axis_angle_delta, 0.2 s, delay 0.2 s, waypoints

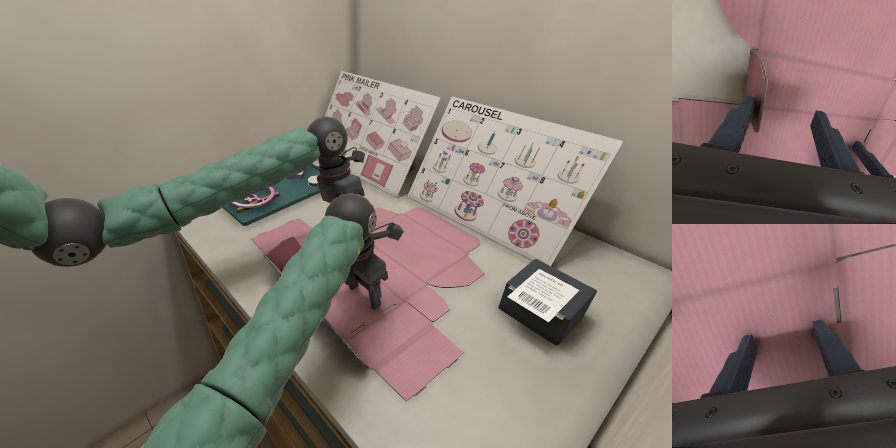R 793 31 16, 17 0 -98, 1 -100 0, 60. L 875 180 77, 10 -23 -97, -1 -97 23, 60. Base. Camera 429 -379 589, 48 66 -58, 80 -60 -3

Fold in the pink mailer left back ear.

right position: 0.0 0.0 -1.3; rotation: 0.12 0.93 0.34 0.4; gripper: 6.0
left position: -0.2 -3.6 -3.0; rotation: 1.00 0.06 -0.04 1.9; gripper: 6.0
base: 0.0 0.0 0.0
